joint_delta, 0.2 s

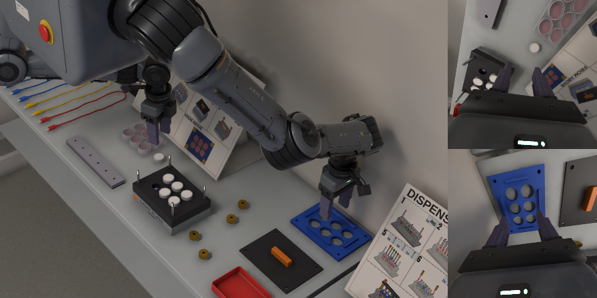R joints 32 30 -42 52 -61 -41 -12, 490 -328 84, 0 0 -100, -100 -2 0, 58. L joints -18 10 -23 107 -17 -86 -27, 275 120 130, 1 0 -100, 93 37 1, 45. Torso joints 727. Base. Camera -608 -1149 1381, 51 58 -64, 77 -63 4

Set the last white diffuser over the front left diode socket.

R499500500501500500500500 L515494566440432542396500 B500500500
